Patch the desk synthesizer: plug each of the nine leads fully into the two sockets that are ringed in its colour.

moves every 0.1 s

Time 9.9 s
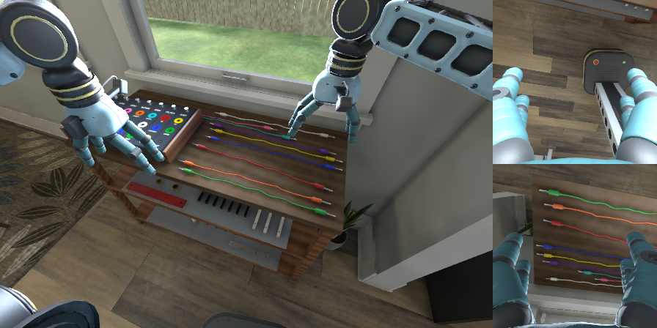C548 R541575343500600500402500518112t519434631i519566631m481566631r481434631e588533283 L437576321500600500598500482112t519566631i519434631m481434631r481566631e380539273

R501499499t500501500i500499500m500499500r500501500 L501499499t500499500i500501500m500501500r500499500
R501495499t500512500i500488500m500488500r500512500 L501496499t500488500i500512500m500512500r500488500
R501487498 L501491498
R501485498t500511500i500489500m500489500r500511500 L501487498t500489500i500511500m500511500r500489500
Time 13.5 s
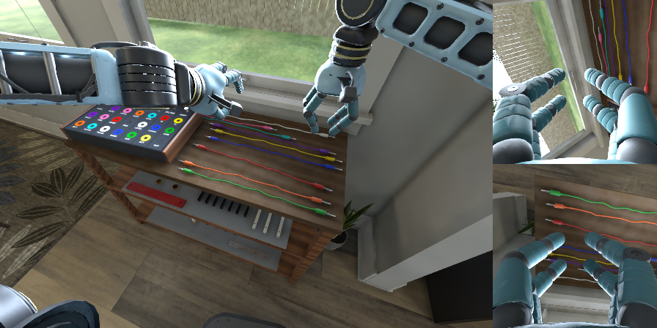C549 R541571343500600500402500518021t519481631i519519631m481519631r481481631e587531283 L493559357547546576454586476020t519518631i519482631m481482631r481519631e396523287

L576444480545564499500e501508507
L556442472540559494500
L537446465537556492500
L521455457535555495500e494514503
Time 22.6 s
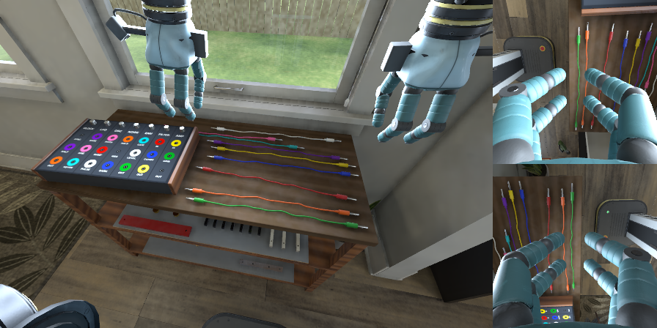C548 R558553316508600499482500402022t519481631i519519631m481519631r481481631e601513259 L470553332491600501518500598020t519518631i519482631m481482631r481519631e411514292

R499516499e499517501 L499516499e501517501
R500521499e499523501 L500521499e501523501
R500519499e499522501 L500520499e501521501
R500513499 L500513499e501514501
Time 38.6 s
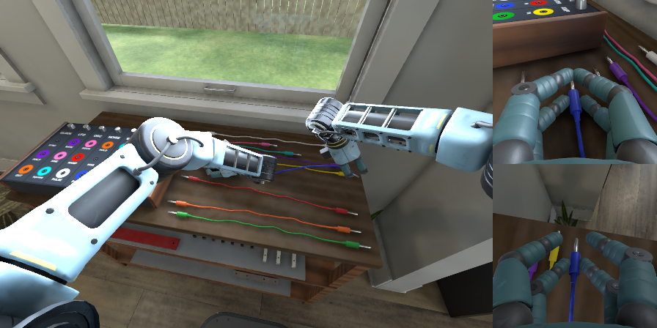C549 R577614348561579500500500400025t519479631i519520631m481512633r481487633e584545288 L466629368417534544547500588000t519505631i519492631m481486631r481513631e460563311

L499491499i500504498
L499488499
Lt500498499
hold
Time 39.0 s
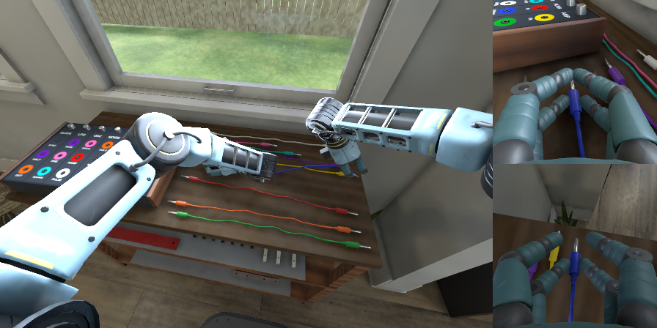C549 R577614348561579500500500400025t519479631i519520631m481512633r481487633e584545288 L466627368417535544547500588000t519505631i519492631m481487631r481513631e459560312

L500498499
hold
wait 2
Lt500510500i500490500m500505500r500495500
Lt500516500i500488500m500509500r500491501
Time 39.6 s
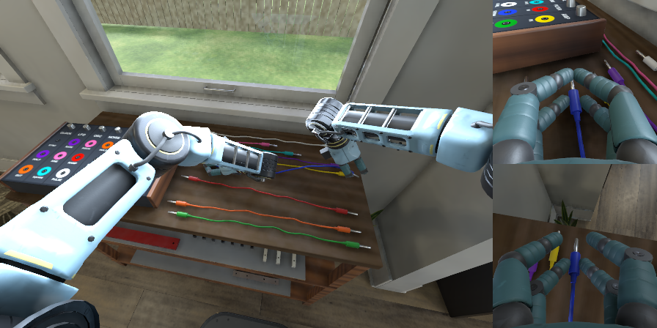C549 R577614348561579500500500400025t519479631i519520631m481512633r481487633e584545288 L466626368417534544547500588000t519506631i519491631m481487631r481514631e459560312

Lm500510500
Lt500508500m500512499r500490500
Lt500502500i500498500m500516495r500486496
Lm500519492r500483493
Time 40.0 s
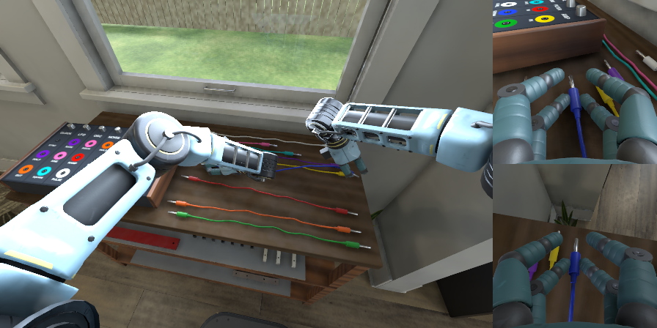C549 R577614348561579500500500400025t519479631i519520631m481512633r481487633e584545288 L466626368417534544547500588023t519520631i519480631m481487634r481513635e459560312

Lm500515493r500485493
hold
hold
R495489495501502503500 L500488498
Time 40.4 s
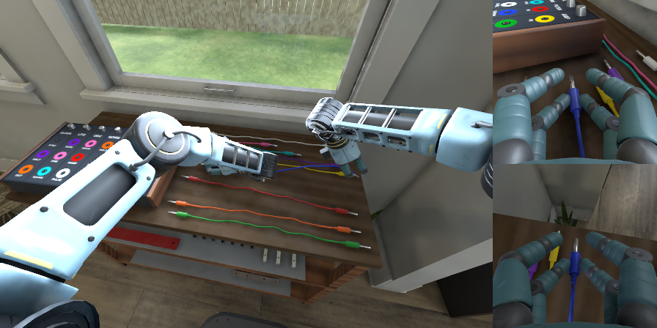C549 R577614348561579500500500400025t519479631i519520631m481512633r481487633e584545288 L466626368417534544547500588023t519520631i519480631m481488634r481513634e459560312

R489477491501504508500 L500475497499499498500
R480457485501506515500 L501460491497497491500
R472442480502508521500 L503451483494494482500
R462431478502509525500 L506445475491491473500
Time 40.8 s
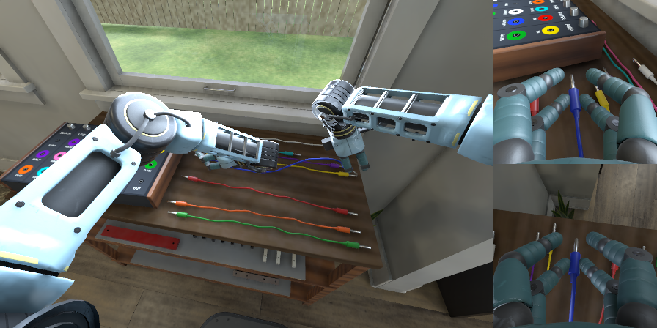C549 R572604344550586498494501400025t519479631i519520631m481512633r481487633e588540284 L466617365419542541545499590023t519520631i519480631m481487634r481512634e454551313

R454428478502508527500 L507442469488489466500
R444431481502505527500 L508441465487487461500
R436436485502501526500 L507440464487487459500e439461487
R429443490502498524500 L503438462488487458500e436463480
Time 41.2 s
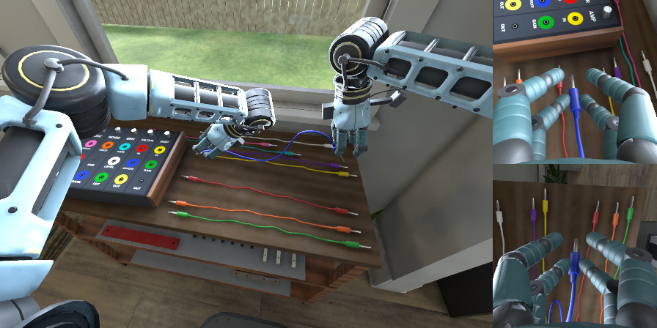C549 R555582338523597499488501401025t519479631i519520631m481512633r481487633e591532280 L469599355439575524532496595023t519520631i519480631m481487634r481512633e435535312

R424449494502495523500 L497436461489487458500e430471473
R420455497502493523500 L486434458491486457500e421483466
R418457498503492522500 L476432457495486457500e415495457
R417458498504492522500 L464431457499485459500
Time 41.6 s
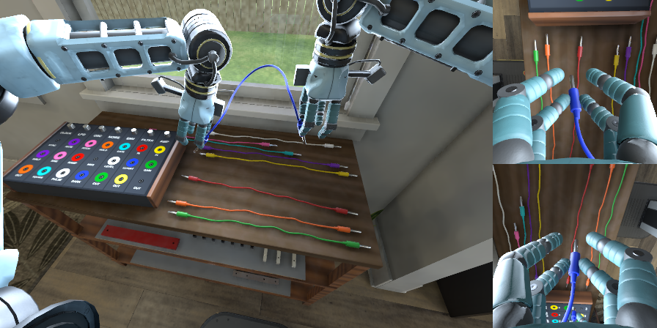C549 R530567337499600502494502400025t519479631i519520631m481512633r481487633e583528283 L467579342478597510515494599023t519520631i519480631m481487634r481512633e411528301

R417459498504491522500 L456431458502485461500
R420460498504491521500 L452434459503486464500
R425463499503492520500 L454440462504487468500
R438470499503494517500 L462452469504490474500
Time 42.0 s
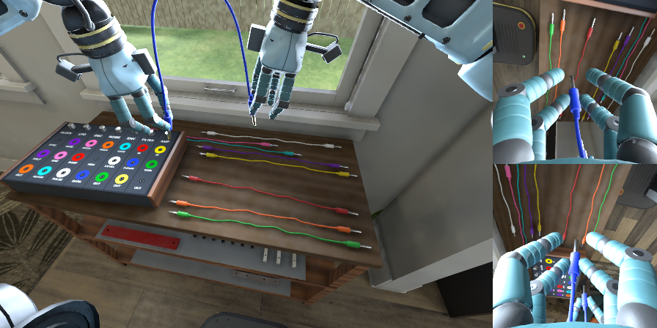C548 R504554337476597504502505400025t519479631i519520631m481512633r481487633e571526286 L454558330518598513496487599023t519520631i519480631m481487634r481512633e387534282

R454477499502495513500 L472464476503492481500
R473486499502497509500 L484478485501495489500
hold
hold
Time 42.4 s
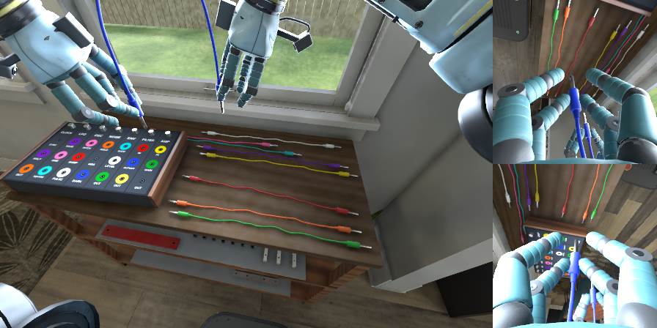C548 R492548338466594505506507400025t519479631i519520631m481512633r481487633e564525287 L447548324533593518486486598023t519520631i519480631m481487634r481512633e381540274

hold
hold
hold
hold
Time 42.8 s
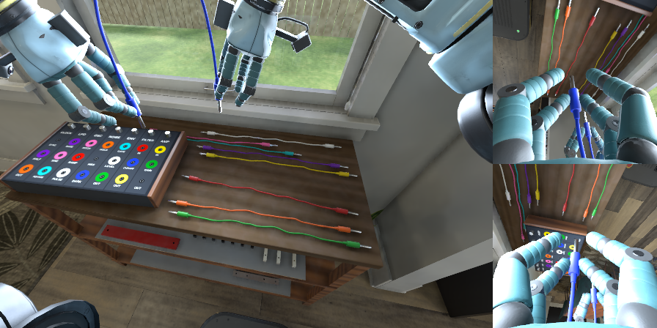C548 R491548338465593505506508400025t519479631i519520631m481512633r481487633e564525287 L447548324533593518486486598023t519520631i519480631m481487634r481512633e380540273

hold
R502499498 L502499499
hold
R502499498 L502499498
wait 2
R501500499
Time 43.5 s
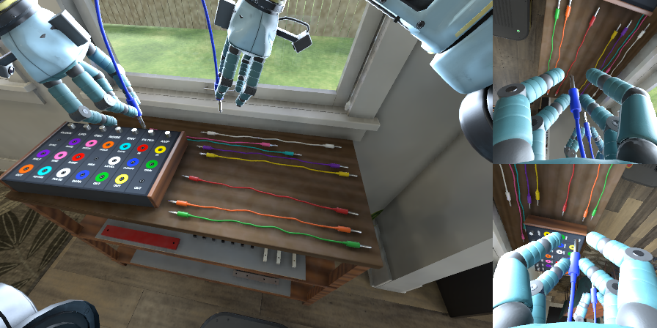C548 R492548337465593505506508400025t519479631i519520631m481512633r481487633e564525287 L447548324533593517486486598023t519520631i519480631m481487634r481512633e380540274

hold
B500502500
L501499499 B501509500
B501518500
B502527500
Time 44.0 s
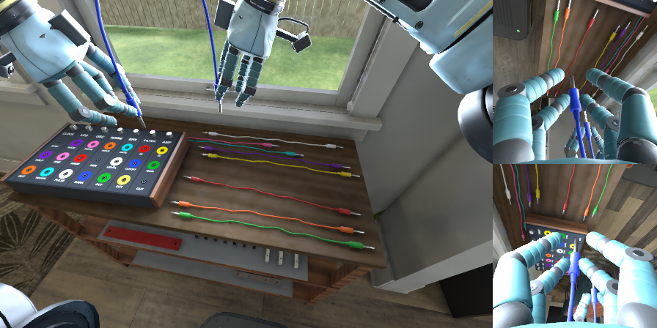C548 R491548338464593505506508400025t519479631i519520631m481512633r481487633e562525287 L447548324532593518486486598023t519520631i519480631m481487634r481512633e379540274

B503536500
B503544500
B503549500
B504554500
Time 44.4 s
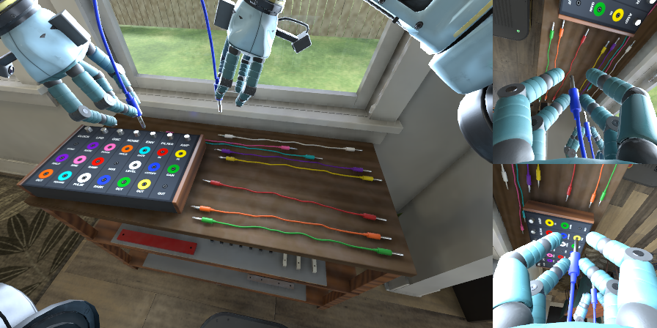C549 R491548338465593505506508400025t519479631i519520631m481512633r481487633e564525287 L447548324533593517486486598023t519520631i519480631m481487634r481512633e380540274

B505557500
B505559500
B504559500
B504558500
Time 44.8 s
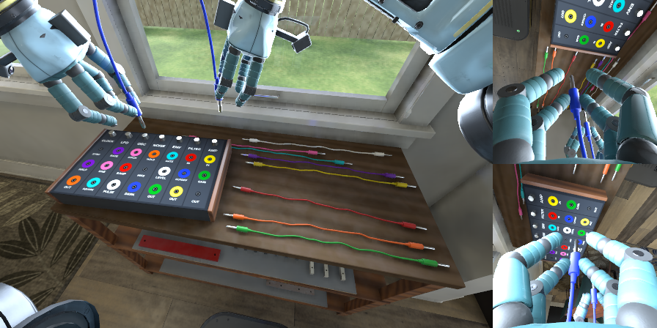C549 R491548338465593505506508400025t519479631i519520631m481512633r481487633e564525287 L447548324533593517486487598023t519520631i519480631m481487634r481512633e380540273

B504555500
B504550500
B503544500
B503537500
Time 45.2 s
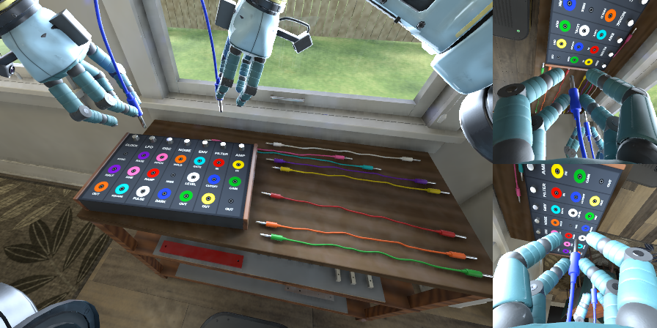C549 R492548338465593505506508400025t519479631i519520631m481512633r481487633e565525287 L448548324533593517486486598023t519520631i519480631m481487634r481512633e381540274

B502529500
B501520500
B501511500
hold
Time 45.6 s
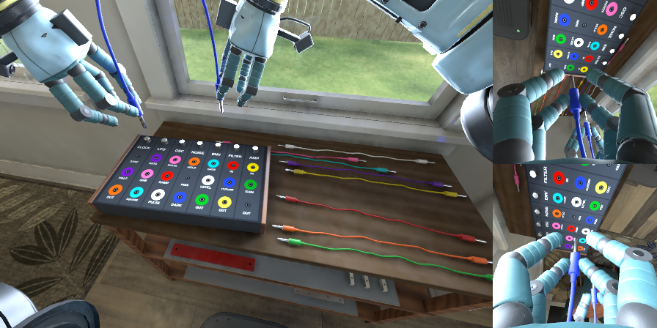C549 R492548337465593505506508400025t519479631i519520631m481512633r481487633e566525287 L448548324533593517486486598023t519520631i519480631m481487634r481512633e382539274

hold
hold
hold
hold
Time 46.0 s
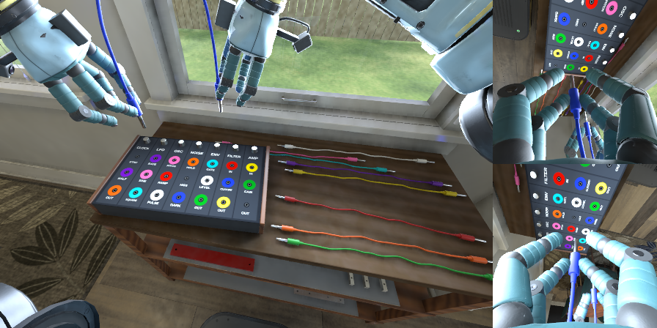C548 R491548338464593505506508400025t519479631i519520631m481512633r481487633e564525287 L447548324533593517486486598023t519520631i519480631m481487634r481512633e380540274

hold
hold
hold
hold
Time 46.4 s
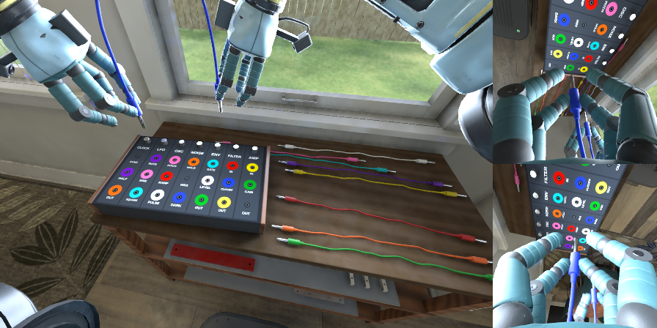C548 R492548338465593505506508400025t519479631i519520631m481512633r481487633e564525287 L447548324533593517486486598023t519520631i519480631m481487634r481512633e380540274

hold
hold
R501510499 L501510499
R501522499 L501522499
